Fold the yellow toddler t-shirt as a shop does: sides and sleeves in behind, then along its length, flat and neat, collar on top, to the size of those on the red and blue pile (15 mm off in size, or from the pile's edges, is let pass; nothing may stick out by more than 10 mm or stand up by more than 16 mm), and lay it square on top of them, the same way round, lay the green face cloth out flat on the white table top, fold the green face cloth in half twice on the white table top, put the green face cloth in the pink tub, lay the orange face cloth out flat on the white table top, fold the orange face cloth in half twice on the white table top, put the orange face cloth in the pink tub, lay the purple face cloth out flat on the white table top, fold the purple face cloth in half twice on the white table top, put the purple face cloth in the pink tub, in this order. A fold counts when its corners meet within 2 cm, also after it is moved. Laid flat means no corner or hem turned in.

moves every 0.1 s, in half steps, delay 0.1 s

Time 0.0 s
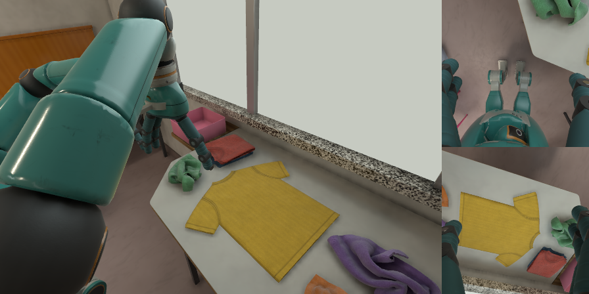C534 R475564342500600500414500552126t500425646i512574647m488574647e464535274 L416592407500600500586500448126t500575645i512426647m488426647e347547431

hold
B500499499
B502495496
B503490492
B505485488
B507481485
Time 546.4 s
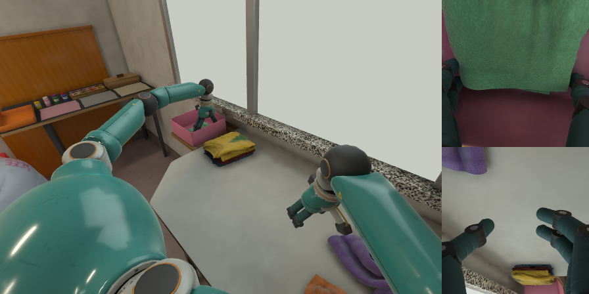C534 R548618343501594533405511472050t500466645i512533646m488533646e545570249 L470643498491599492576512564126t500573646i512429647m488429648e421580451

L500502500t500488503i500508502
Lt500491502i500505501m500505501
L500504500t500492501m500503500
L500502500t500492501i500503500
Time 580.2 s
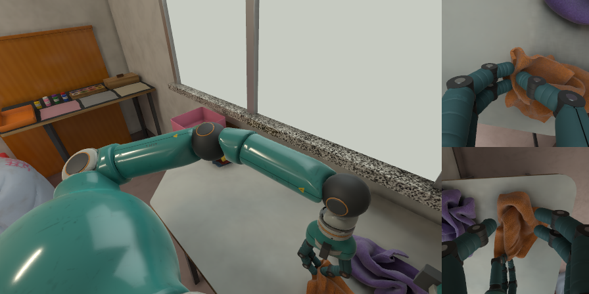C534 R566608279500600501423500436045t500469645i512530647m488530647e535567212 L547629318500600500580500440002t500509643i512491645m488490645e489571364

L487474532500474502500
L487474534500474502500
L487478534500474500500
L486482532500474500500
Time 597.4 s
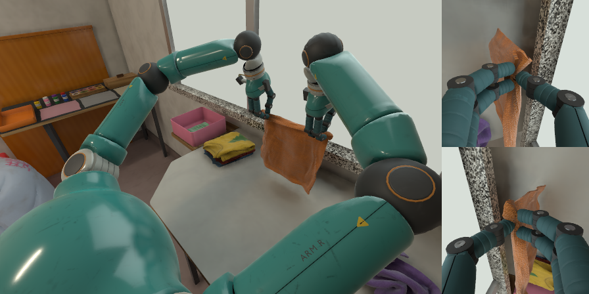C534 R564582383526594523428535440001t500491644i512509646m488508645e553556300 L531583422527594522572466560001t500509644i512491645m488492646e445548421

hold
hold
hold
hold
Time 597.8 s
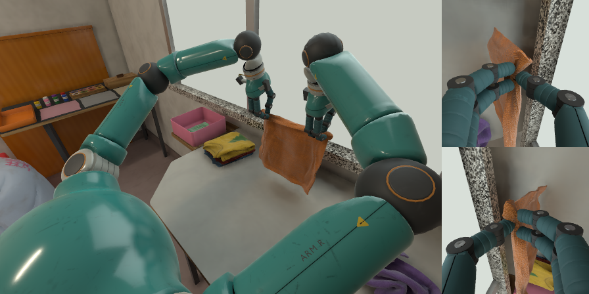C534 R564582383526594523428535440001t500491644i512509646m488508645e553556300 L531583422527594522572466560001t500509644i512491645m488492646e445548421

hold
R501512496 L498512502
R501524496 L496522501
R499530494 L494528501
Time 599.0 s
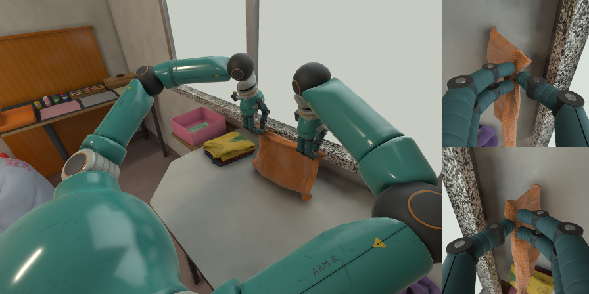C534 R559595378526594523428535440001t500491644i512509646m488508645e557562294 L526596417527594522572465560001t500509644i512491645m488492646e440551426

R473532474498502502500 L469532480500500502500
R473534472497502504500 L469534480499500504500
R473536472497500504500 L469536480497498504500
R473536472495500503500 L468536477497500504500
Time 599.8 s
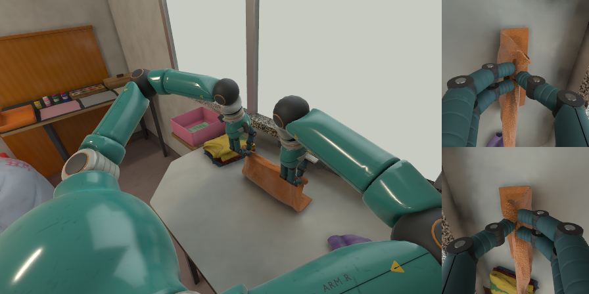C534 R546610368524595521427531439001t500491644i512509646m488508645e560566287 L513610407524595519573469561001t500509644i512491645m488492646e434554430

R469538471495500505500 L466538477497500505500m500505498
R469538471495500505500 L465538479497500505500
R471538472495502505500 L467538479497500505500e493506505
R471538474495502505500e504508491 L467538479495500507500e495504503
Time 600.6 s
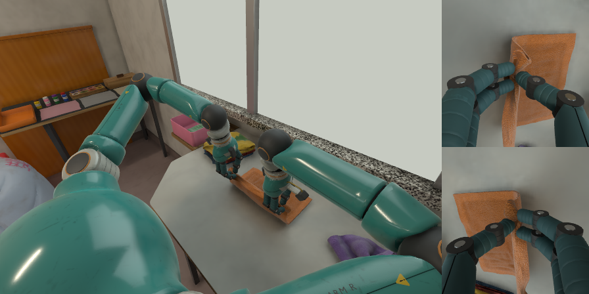C534 R533626358517597515425523438001t500491644i512509646m488508645e562571285 L501626396518597514574477563001t500509644i512491645m488492646e432558433

R474536475495502505500 L469536480495500505500
R474534475495500505500 L471534480495500505500
R474534475495500505500 L471532480496500507500
R476532477495502507500 L473530480496500507500
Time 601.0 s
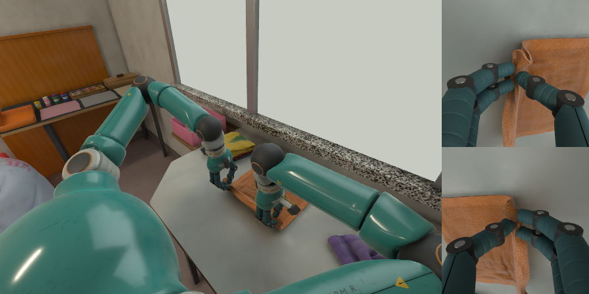C534 R527633353514598513425519437001t500491644i512509646m488508645e563575284 L495633391514598511575482564001t500509644i512491645m488492646e432561434

R478528477492502509500 L475528483495500507500
R478526477492500509500 L475528483492500509500
R478526479493500507500 L475526483494500509500
R480524480493502507500 L476522485494500509500e504502499
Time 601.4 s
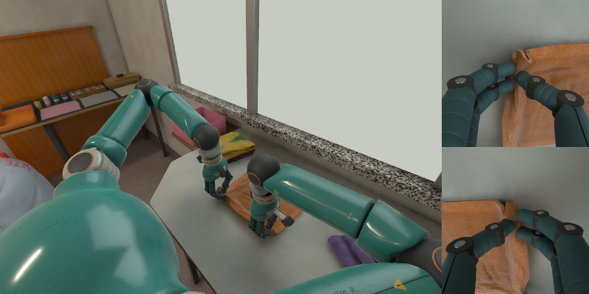C534 R522639349509599508424512436001t500491644i512509646m488508645e564578284 L490639387509599507576488564000t500509644i512491645m488492646e434563434

R481522482495502507500 L478520486495502507500e502504500
R483518482495500507500e500504498 L480518488495502507500e502510502
R485516485495500505500 L482518490e502510502
R490510490 L487510493497500504500
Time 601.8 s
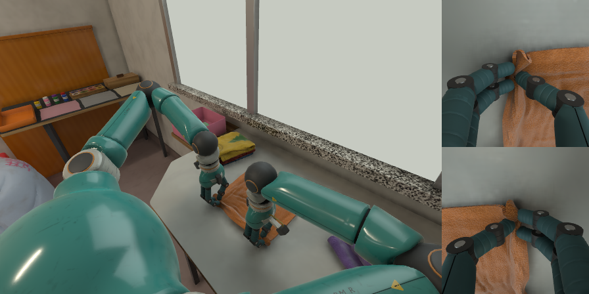C534 R518643345504600504423506436001t500491644i512509646m488508645e564580285 L486643384505600503577494564000t500509644i512491645m488492646e435565434

hold
hold
hold
R497504495t500505498i500495498 L496504499t500495498i500504499m500504499
R495504495t500499500i500499499m500501500 L495504495t500500499i500500499m500499500
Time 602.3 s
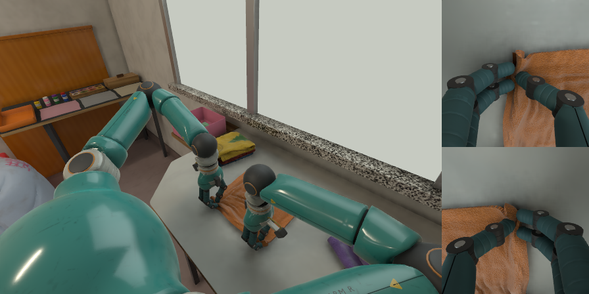C534 R517644344503600504423505436001t500491644i512509646m488508645e564580285 L484644383503600502577496564000t500509644i512491645m488492646e435565434

R493502493t500494501i500505500m500506501 L493504495t500506501i500495501m500494501
R493502493t500493502i500506501m500507502 L493502495t500507502i500494501m500493501
R495502495t500489502i500510501m500510501 L493502496t500511502i500490501m500489501
R495500497t500494501i500506501m500506501 L495502497i500494501
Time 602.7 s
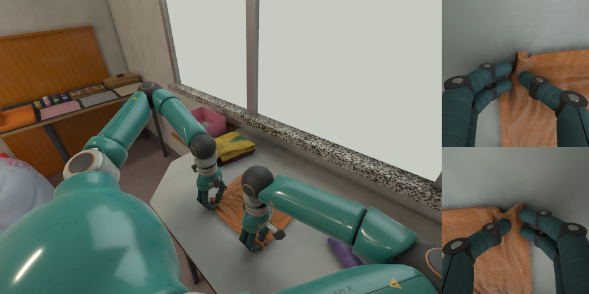C534 R516645343503600503423504436011t500485645i512514646m488513647e564581285 L483645382503600502577496564009t500514645i512487646m488488646e435565434

R495500495t500493500i500507500m500507500 L495502495t500512500i500493500m500487500
R495500495t500497500i500503500m500504500 L495500495t500509500i500497500
R495500495t500495500i500506500m500506500 L495500495t500511500i500494500m500487500
R495500497i500504500m500504500 Li500494500m500488500
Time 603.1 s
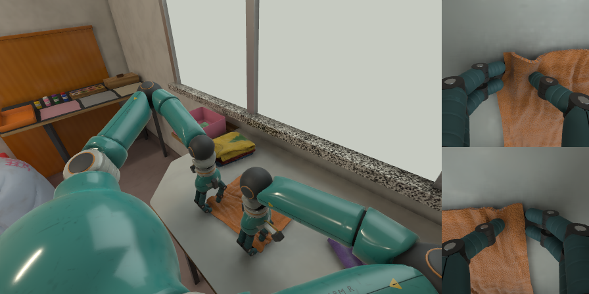C534 R515645342503600503423504436025t500478646i512520647m488520647e564581285 L482645381503600502577496564030t500526645i512480646m488477646e435565434

R495500497t500494500i500506500m500506500 L496502497t500502500i500494500m500489500
R495500497t500497500i500503500m500503500 L495502495t500501500i500493500m500489500
R495500497t500494500i500506500m500506500 L495500495m500492501
R495500497t500497500i500503500m500503500 L495500495t500503500i500494500m500491501
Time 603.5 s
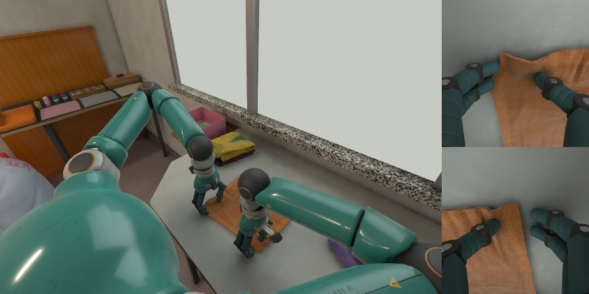C534 R513645342503600503423504436036t500473646i512526647m488526647e564581286 L481645380503600502577496564044t500530645i512472647m488466645e435565434

R495500495t500494500i500506500m500506500 L495500497t500503500m500499501
R497500495t500497500i500503500m500503500 L495500497t500505500i500494500
R497500495t500494500i500506500m500506500 L496500497i500496500m500504500
R495500497t500497500i500503500m500503500 L497500495t500505500i500495500m500501500
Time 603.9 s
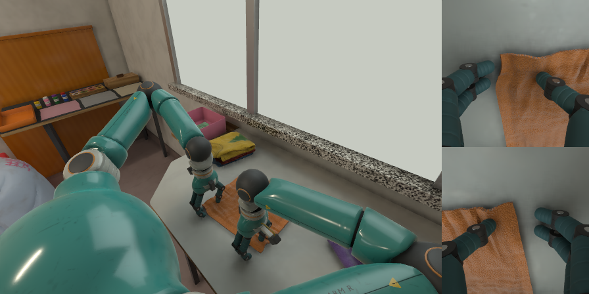C534 R513645341503600503423504436046t500468646i512531647m488531647e564581286 L480645379503600502577496564053t500534645i512467647m488462647e435565434

R495500497t500494500i500507500m500507500 L495500495t500504500i500496500m500499500
R496500497i500505500 L495500497
R498494498498500502500t500496500 L498494500500500502500
R500486500497500504500 L502486500497500504500
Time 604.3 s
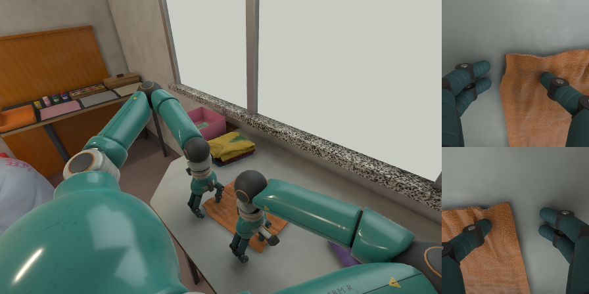C534 R512645340503600503423504436058t500462646i512537647m488537647e564581286 L479645378503600502577496564059t500538645i512463647m488462647e435565434

R504480503497500504500 L504480503497500504500
R504476503497500504500t500501500i500499500m500499500 L504476503497500504500t500499500i500501500m500501500
R504474503t500505499i500497499m500496499 L504474503t500496500i500503500m500503500
R504474503t500503500i500497500m500497500 L504474503t500498500
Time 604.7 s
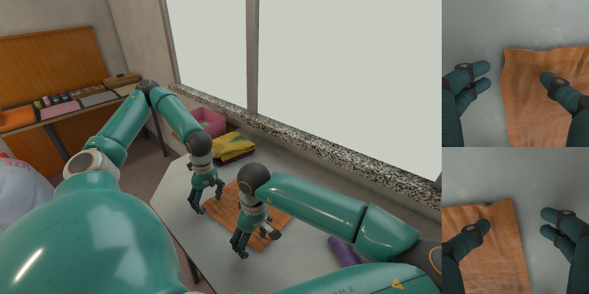C534 R512640340500600501423501436059t500461646i512537647m488538647e564579285 L480640379500600500577500564059t500538645i512463647m488462647e434564434

R504474503t500503500i500497500m500497500 L504474503t500497500
R504476503 L502476502t500499500i500502500m500502500e493482496
R502478502t500503500i500498500m500497500 L502480502t500496500i500503500m500503500
R502484500t500500501i500499500m500499500 L504484503t500499500i500501500m500501500
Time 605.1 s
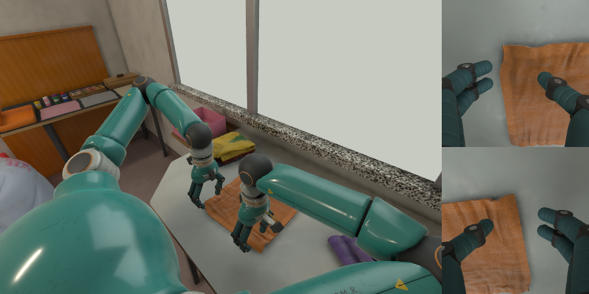C534 R513634341500600501423501436052t500465645i512534647m488534647e563576285 L480635379501600500577500564053t500535645i512465647m488465647e432561434

R502492500t500499500 L502490502
Rt500499500 Lt500501500
hold
hold
R501514506500496500500t500503500i500498500m500498500 L499514496500496500500t500497500i500502500m500502500
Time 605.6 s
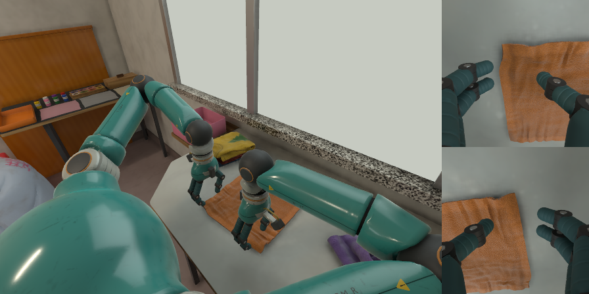C534 R513633341500600501423501436052t500465646i512534647m488533647e563575284 L481633380500600500577500564051t500535645i512466647m488466647e431559433

R504528511500490500500t500506499i500495499m500495499 L496530491500490500500t500494499i500505499m500505499
R506536513500488500500t500501500i500499500m500499500 L496538491500488500500t500499500i500501500m500501500
R504536511500488500500t500504499i500497499m500497499e500518510 L495538493500488500500t500496500i500503500m500504500
R501534506500490500500t500502500i500497500m500497500e501512506 L497534495500490500500t500498500i500503500
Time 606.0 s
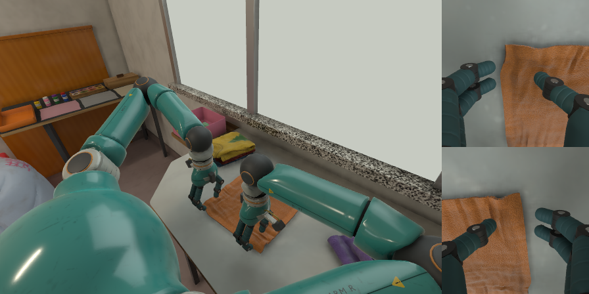C534 R514638343500600501427500432045t500469645i512531646m488531646e563578286 L480638378500600500573500568045t500531645i512469646m488469646e434562434

R500530502i500499500m500498500 L498530500500494500500i500502500m500502500
R500522500500498500500t500506499i500496500m500496500 L500522500t500494499i500505499m500505499
R500516500t500501500i500500501m500500501 L500516500t500499500i500501500m500501500
Rt500504500i500496500m500497500 Lt500501500
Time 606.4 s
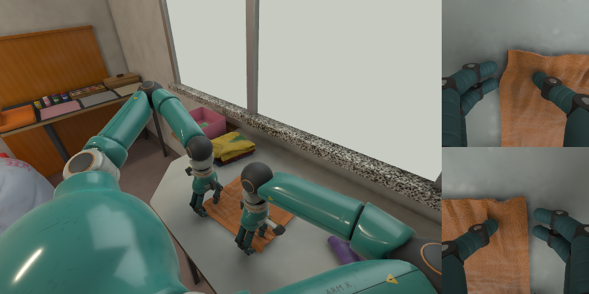C534 R514644344500600500430500429040t500471645i512529646m488528646e564581287 L479645378500600500570500572040t500528645i512471646m488471646e436565434

R500502500t500498501i500500501m500501500 Lt500503501
Rt500497501 L500504500t500503501
Ri500501500m500501500 Lt500503501
Rt500501500i500497499m500497500 Lt500500501i500502500m500502500
R502502502t500504499m500498500 L502502502t500498500
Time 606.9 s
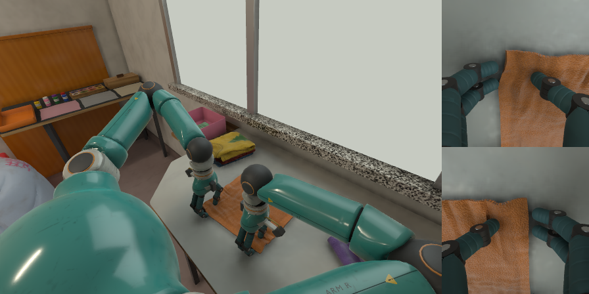C534 R514645344500600501430500429039t500472645i512528647m488528646e564581287 L480645378501600500570499572038t500527645i512472646m488472646e436565434

R503502505t500503500i500497500m500497500 L504502503t500494499i500505499m500505499
R505502505t500501500i500499500m500499500 L505504505t500491498i500507499m500508499
Rt500504499i500497499m500497499 L505504505t500492498i500507498m500507498
R504500503t500504500i500496500m500496500 L503502505t500493499i500506499m500506499
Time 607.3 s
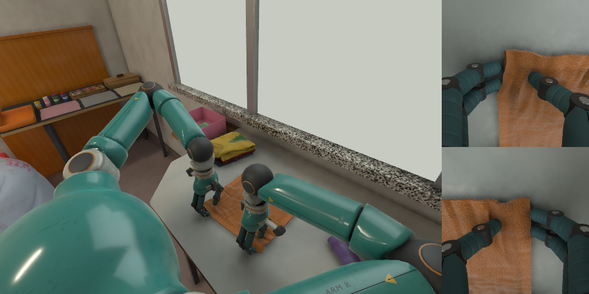C534 R514645344500600501430500429033t500475645i512525646m488525646e564581287 L480645378501600500570499572029t500522644i512476646m488477646e436566434

R505500505t500503501 L504502503t500495499i500505499m500505499
R505500505t500503501i500497501m500497501 L504500503t500496500i500504500m500504500
R504500503t500503501i500496501m500496501 L504500503t500496500i500504500m500504500
R504500503t500504500i500496500m500495500 L503500505i500504500m500504500
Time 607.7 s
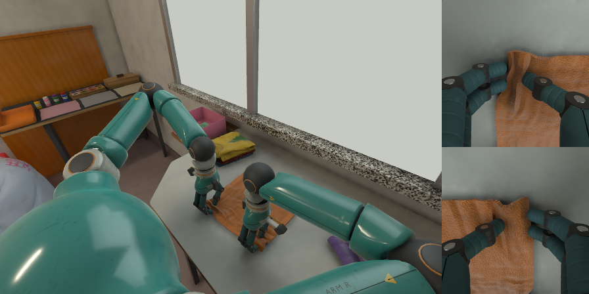C534 R515645345500600501430500429025t500479645i512521646m488522646e564581287 L481645379500600500570500572015t500515643i512483645m488483645e436566434

R503502505t500504500i500495500m500495500 L503502505t500496500i500504500m500504500
R505502505t500505500i500494500m500494500 L505502505t500496499i500504499m500504499
Rt500504500m500495500 Li500504499m500504499
R504500503t500504501i500495500m500494500 L504500503t500497499i500504499m500504499
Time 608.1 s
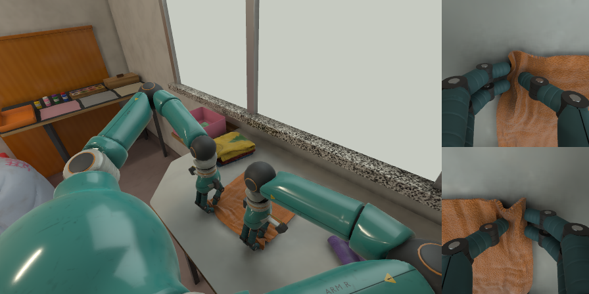C534 R516645346500600501430500429015t500484645i512516647m488517647e564582288 L482645380500600500570500572007t500511642i512486645m488487645e436566434

Rt500502499i500498499m500497499 L504500503
Rt500506498i500495498m500495498 Lt500497500i500503500
R500502500t500510496i500492497m500492497
Li500503500m500502500
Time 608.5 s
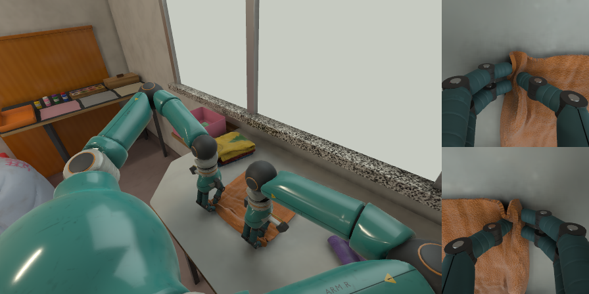C534 R517645347500600501430500429007t500488645i512512646m488512646e564582288 L482645381500600500570500572004t500510642i512488644m488489644e436566434

Lt500497499m500503500
Ri500494498 Li500504500
Lt500496499m500503499
Lm500503499
Li500503499
Lt500495498i500504499m500504499
hold
R500500500
R502492502 L500496502e499488496
